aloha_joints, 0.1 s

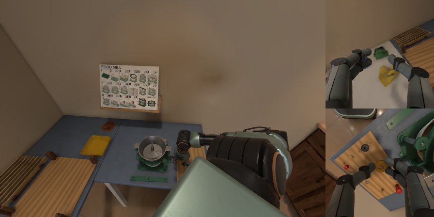R joints -36 58 119 44 -72 21, 269 -407 167, 0 -2 -100, 100 8 0, 17, tips 0 -17 146, 12 17 147, -12 18 147. L joints -17 11 128 -31 -52 108, 507 366 364, 84 43 -34, 29 -87 -39, 32, tips 0 25 145, 12 -24 147, -12 -24 147. Torso joints 925. Base. Head -48 40. Camera 108 -65 896, 51 -57 -64, -75 -66 0
[-0.302, 0.191, 2.228, -0.547, -0.904, 1.889, 0.26, 0.000, 0.025, 0.145, 0.012, -0.024, 0.147, -0.012, -0.024, 0.147, -0.633, 1.008, 2.078, 0.776, -1.263, 0.373, 0.14, 0.000, -0.017, 0.146, 0.012, 0.017, 0.147, -0.012, 0.018, 0.147, 0.925, 0.000, 0.000, 0.000, -0.844, 0.698]

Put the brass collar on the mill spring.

[-0.301, 0.192, 2.228, -0.546, -0.904, 1.890, 0.26, 0.000, 0.026, 0.145, 0.012, -0.024, 0.147, -0.012, -0.025, 0.147, -0.430, 0.903, 2.074, 0.778, -1.479, 0.311, 0.02, 0.000, -0.010, 0.144, 0.012, 0.012, 0.146, -0.012, 0.012, 0.146, 0.925, 0.000, 0.000, 0.000, -0.844, 0.698]
